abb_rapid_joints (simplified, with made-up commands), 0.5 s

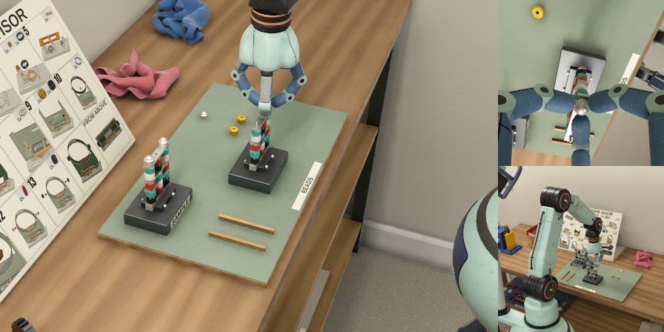R joints 3 16 115 0 43 -168, 416 -20 126, -1 0 -100, -97 26 1, 16, tips 0 -16 132, 14 8 133, -14 8 132. Torso joints 289. Base. Camera 112 955 815, 25 -74 -62, -94 -35 4
MoveAbsJ [2.6,15.5,114.9,0.2,43.0,-167.6], v10, fine, tool0;
g_MoveTo 15.8;
Set_thumb [0.0,-15.9,132.0];
Set_index [13.9,8.0,132.6];
Set_middle [-13.7,7.7,132.2];
Set_torso [288.5];
Set_base [0.0,0.0,0.0];

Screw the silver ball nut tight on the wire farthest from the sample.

MoveAbsJ [2.6,15.5,114.9,0.5,43.1,-153.2], v10, fine, tool0;
g_MoveTo 6.1;
Set_thumb [0.0,-10.9,132.0];
Set_index [9.9,5.0,132.6];
Set_middle [-9.7,5.7,132.2];
Set_base [-0.1,0.0,0.0];
